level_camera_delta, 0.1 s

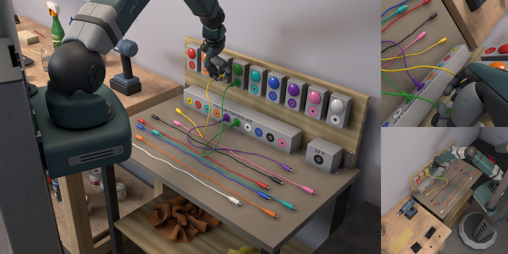R 116 611 1351, 56 80 -20, -48 52 71, 8, tips 18 31 106, 18 64 108, 6 43 74. Base. Camera 1656, 0 51 86, 100 1 0

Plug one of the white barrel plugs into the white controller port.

R452487489507515504500t500500500i500500500m500500500
